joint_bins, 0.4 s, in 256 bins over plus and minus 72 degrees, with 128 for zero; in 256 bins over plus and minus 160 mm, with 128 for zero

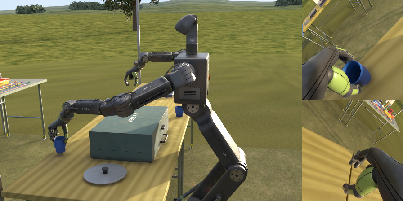R joints 100 80 -98 103 69 -61 40, 499 -440 243, 0 0 -100, 98 -20 0, 49, tips 15 15 124, 24 79 125, 6 79 125, -10 40 66, -21 39 59. L joints 64 33 -62 50 66 -48 -2, 680 295 81, 0 0 -100, -97 23 0, 54, tips 15 -14 124, 24 -83 126, 6 -83 125, -10 -41 58, -21 -40 53. Torso joints 446. Base. Camera -135 1668 668, 22 -94 -24, -97 -22 -2

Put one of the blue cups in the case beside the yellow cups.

131 128 124 128 128 129 129 130 128 128 128 128 128 128 128 128 128 128 128 128 128 128 128 129 154 125 167 121 117 159 104 128 128 128 128 128 128 128 128 128 128 127 127 128 127 126 129 128 128 128
